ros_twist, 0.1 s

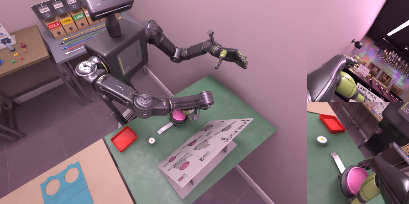R 443 -10 77, 1 -6 -100, -97 -25 0, 96, tips 15 -16 122, 21 107 124, 3 109 124, -13 108 121, -28 103 103. L 546 223 351, 40 -92 0, -85 -37 -38, 96, tips 15 12 123, 21 -106 124, 4 -106 125, -13 -107 122, -28 -104 102. Base. Camera 627 -401 870, -38 39 -83, 78 63 -6

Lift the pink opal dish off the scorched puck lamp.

right_twist: {linear: {x: -0.001, y: 0.002, z: 0.030}, angular: {x: -0.20, y: 0.01, z: -0.12}}
right_gripper: {position: 0.096}
right_thumb: {thumb_x: 0.000, thumb_y: 0.000, thumb_z: 0.000}
right_index: {index_x: 0.000, index_y: 0.000, index_z: 0.000}
right_middle: {middle_x: 0.000, middle_y: 0.000, middle_z: 0.000}
right_ring: {ring_x: 0.000, ring_y: 0.000, ring_z: 0.000}
right_little: {little_x: 0.000, little_y: 0.000, little_z: 0.000}
left_twist: {linear: {x: 0.000, y: 0.000, z: 0.000}, angular: {x: 0.00, y: 0.00, z: 0.00}}
left_gripper: {position: 0.096}
left_thumb: {thumb_x: 0.000, thumb_y: 0.000, thumb_z: 0.000}
left_index: {index_x: 0.000, index_y: 0.000, index_z: 0.000}
left_middle: {middle_x: 0.000, middle_y: 0.000, middle_z: 0.000}
left_ring: {ring_x: 0.000, ring_y: 0.000, ring_z: 0.000}
left_little: {little_x: 0.000, little_y: 0.000, little_z: 0.000}
cmd_vel: {linear: {x: 0.000, y: 0.000}, angular: {z: 0.00}}
